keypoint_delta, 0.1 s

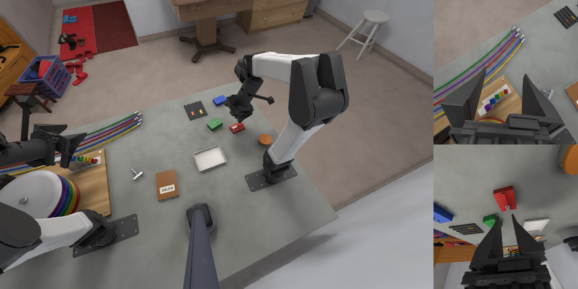R 94 567 469, -37 91 -16, 43 2 -90, 24. L -472 463 333, 18 73 66, 93 9 -36, 75. Camera 1430, 0 86 52, 100 0 0

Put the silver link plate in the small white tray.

R495507497501500501501500501
